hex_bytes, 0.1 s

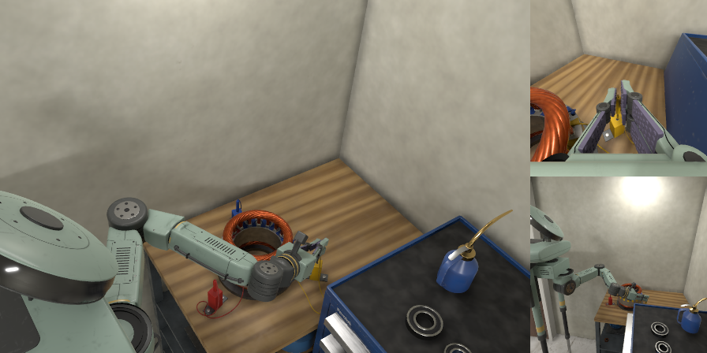R 189 1050 900, 58 35 73, 79 -3 -61, 7. Base. Camera 1989, 3 67 74, 100 -5 0

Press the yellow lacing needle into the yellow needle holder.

7E87FF80B800800800FFE800800800
